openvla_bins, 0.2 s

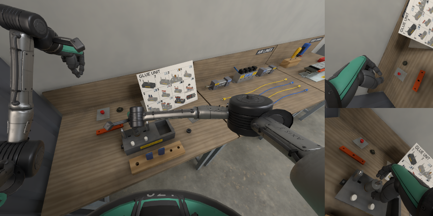R -141 94 611, -1 67 74, -37 -69 62, 48, tips 15 15 125, 23 78 126, 7 78 126, -10 41 65, -22 39 59. L -337 -141 478, -26 63 73, -10 73 -67, 0, tips 15 -38 124, 16 -56 125, 7 -43 75, -10 -40 66, -22 -39 60. Base. Head -2 47. Camera 657, 0 -68 -74

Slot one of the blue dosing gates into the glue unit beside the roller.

129 110 106 131 126 130 122 128 131 128 128 126 128 128 126 128 128 128 128 128 128 129 128 128 128 128 128 128 0 128 128 128 128 128 128 128 128 128 128 128 128 128 128 128 128 128 128 128 128
